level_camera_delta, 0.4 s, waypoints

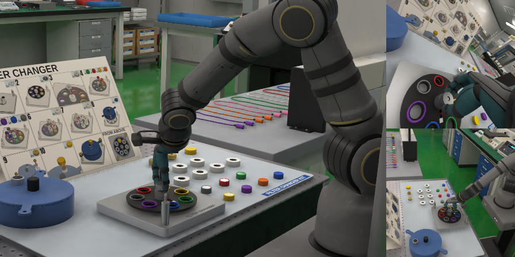R -48 461 1273, 0 100 0, -17 0 99, 19, tips 6 23 103, 21 53 104, 6 56 105. Base. Camera 537, 1 26 97, 100 -4 0

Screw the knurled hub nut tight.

R500499500500554500484t512524491i498490497m498486494 B500500500
